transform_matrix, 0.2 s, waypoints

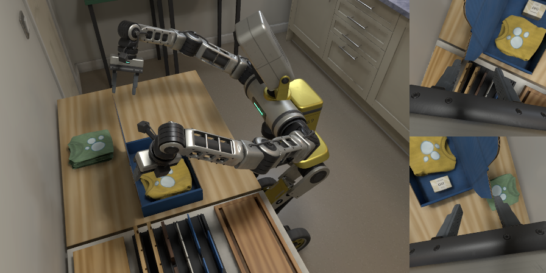R 588 -142 283, 32 31 -90, 95 -14 28, 59. L 592 261 283, 32 -33 -89, -94 -20 -26, 60. Base. Camera 628 894 1052, -22 -66 -71, -94 33 -2
right matrix: 0.040 0.948 0.316 0.588 0.940 -0.143 0.310 -0.142 0.339 0.284 -0.897 0.283; gripper: 0.059
left matrix: 0.094 -0.943 0.319 0.592 -0.922 -0.204 -0.329 0.261 0.376 -0.263 -0.889 0.283; gripper: 0.060
base: 0.000 0.000 0.000

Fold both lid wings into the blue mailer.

right matrix: -0.063 0.946 0.318 0.598 0.943 -0.048 0.329 -0.144 0.327 0.320 -0.889 0.284
left matrix: -0.056 -0.945 0.323 0.601 -0.937 -0.062 -0.344 0.261 0.345 -0.322 -0.882 0.284
